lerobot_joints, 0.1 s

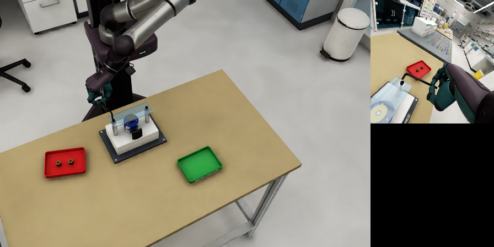R joints -58 61 -98 123 54 33 24, 441 -190 180, 21 -14 -97, 13 -98 17, 0, tips 18 37 106, 19 51 107, 7 45 62, -10 43 56, -22 42 51. Torso joints 672. Base. Camera 1347 -325 1255, -52 29 -80, 43 90 5
{"j1.pos": -57.8, "j2.pos": 60.7, "j3.pos": -97.9, "j4.pos": 123.5, "j5.pos": 54.0, "j6.pos": 32.8, "j7.pos": 24.1, "grip.pos": 0, "thumb_x.pos": 18.1, "thumb_y.pos": 37.2, "thumb_z.pos": 105.7, "index_x.pos": 19.3, "index_y.pos": 51.0, "index_z.pos": 107.1, "middle_x.pos": 6.6, "middle_y.pos": 45.0, "middle_z.pos": 62.1, "ring_x.pos": -10.4, "ring_y.pos": 43.3, "ring_z.pos": 55.6, "little_x.pos": -22.1, "little_y.pos": 41.9, "little_z.pos": 50.8, "t1.pos": 671.8, "forward.pos": 0.0, "left.pos": 0.0, "turn_left.pos": 0.0}

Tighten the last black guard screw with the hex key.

{"j1.pos": -58.1, "j2.pos": 60.7, "j3.pos": -98.3, "j4.pos": 123.7, "j5.pos": 54.6, "j6.pos": 33.2, "j7.pos": 24.6, "grip.pos": 0, "thumb_x.pos": 20.2, "thumb_y.pos": 47.4, "thumb_z.pos": 100.9, "index_x.pos": 22.3, "index_y.pos": 39.1, "index_z.pos": 98.2, "middle_x.pos": 6.6, "middle_y.pos": 45.0, "middle_z.pos": 62.1, "ring_x.pos": -10.6, "ring_y.pos": 43.6, "ring_z.pos": 55.3, "little_x.pos": -21.7, "little_y.pos": 41.9, "little_z.pos": 50.9, "t1.pos": 672.1, "forward.pos": 0.0, "left.pos": 0.1, "turn_left.pos": 0.0}
